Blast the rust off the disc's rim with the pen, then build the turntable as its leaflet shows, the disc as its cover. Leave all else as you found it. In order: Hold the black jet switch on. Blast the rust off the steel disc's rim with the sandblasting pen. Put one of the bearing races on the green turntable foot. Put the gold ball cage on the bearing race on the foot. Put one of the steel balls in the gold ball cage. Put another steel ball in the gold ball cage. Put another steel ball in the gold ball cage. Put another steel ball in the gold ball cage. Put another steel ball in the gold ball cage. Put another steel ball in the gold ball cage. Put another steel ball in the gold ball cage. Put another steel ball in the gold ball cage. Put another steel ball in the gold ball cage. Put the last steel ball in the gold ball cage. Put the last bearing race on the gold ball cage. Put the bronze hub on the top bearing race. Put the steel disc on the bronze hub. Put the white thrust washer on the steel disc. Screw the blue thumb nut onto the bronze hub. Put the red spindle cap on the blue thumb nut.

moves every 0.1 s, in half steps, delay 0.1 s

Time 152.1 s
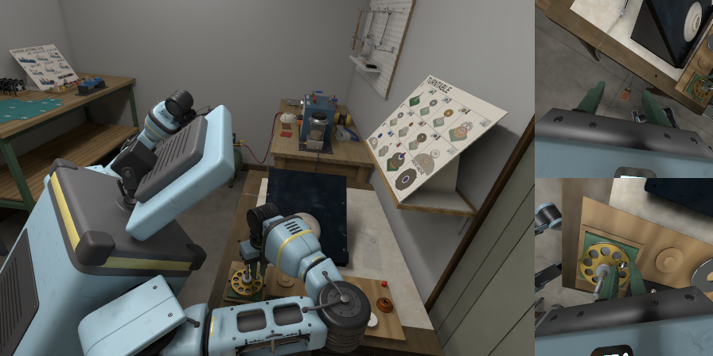C531 R506671400500600500589500545019e545619333 L456619486541591510525499403065e385625502

R503418492500506500500e493452489
R508434483500514500503
R516464470500524500500
R522490459500532500500
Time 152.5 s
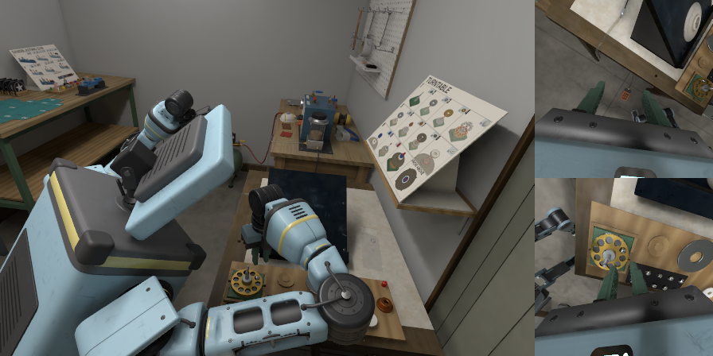C531 R507655398500600500592500538022e543610331 L456619486541590510525499403065e385625502

R522500453500536500500
R522500453500536500504
R522502453500536500500
R522510453500536500500
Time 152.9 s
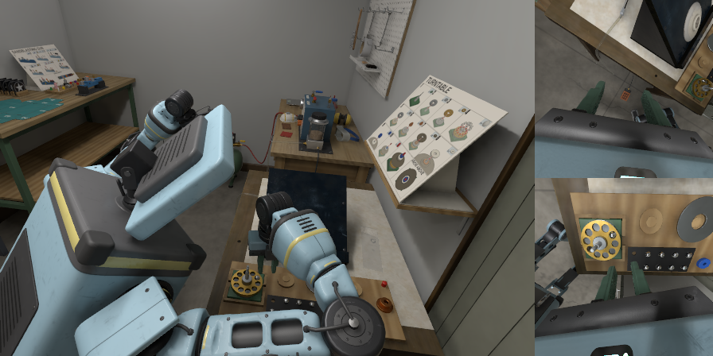C531 R512655389500600500599500516026e544611319 L456619486541590510525499403065e385625502

R522536455498532500500
R522564457498524500500e497530445
R516576468500512500500e498530457
R509572479500504500500
